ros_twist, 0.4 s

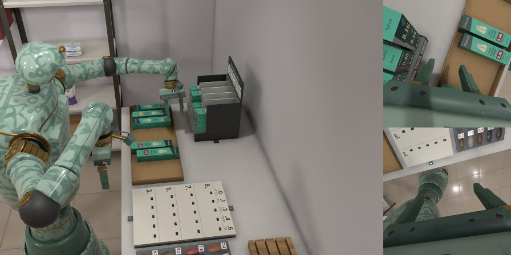R 301 -280 306, 0 0 -100, 0 -100 0, 110. L 564 296 106, 7 -42 -90, -99 -16 0, 54. Base. Camera 439 -1199 1140, 11 80 -60, 99 -13 1

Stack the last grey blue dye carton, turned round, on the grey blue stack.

right_twist: {linear: {x: 0.000, y: 0.000, z: 0.000}, angular: {x: 0.00, y: 0.00, z: 0.00}}
right_gripper: {position: 0.110}
left_twist: {linear: {x: -0.064, y: 0.093, z: -0.035}, angular: {x: 0.13, y: -0.06, z: -1.87}}
left_gripper: {position: 0.054}
cmd_vel: {linear: {x: 0.000, y: 0.000}, angular: {z: 0.000}}
